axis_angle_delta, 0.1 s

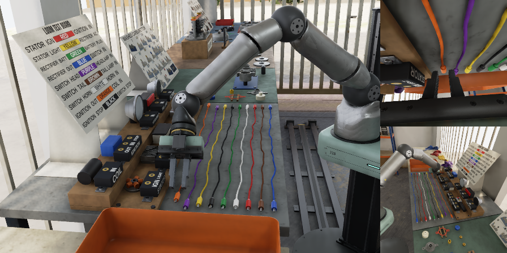R 742 -101 30, 57 48 -67, -64 77 0, 19. Base. Camera 1241 560 527, -59 -71 -39, -75 65 -5

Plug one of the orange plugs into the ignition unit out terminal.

position: 0.9 0.8 -1.0; rotation: 0.05 -0.07 -1.00 0.6
base: 0.0 0.0 0.0
